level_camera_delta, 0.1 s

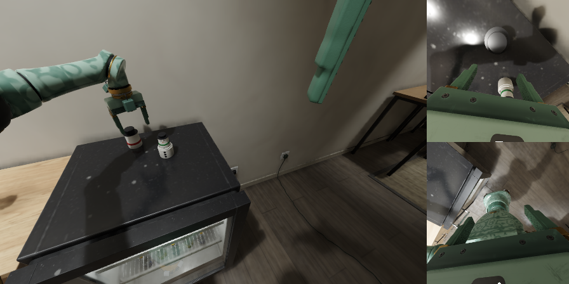R 154 46 120, 0 100 0, 95 0 -30, 110. L -306 313 497, 2 100 0, 71 -1 70, 86. Base. Camera 1315, 0 62 78, 100 0 0

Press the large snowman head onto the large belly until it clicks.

R500500500 L482503506500490501500 B500500500
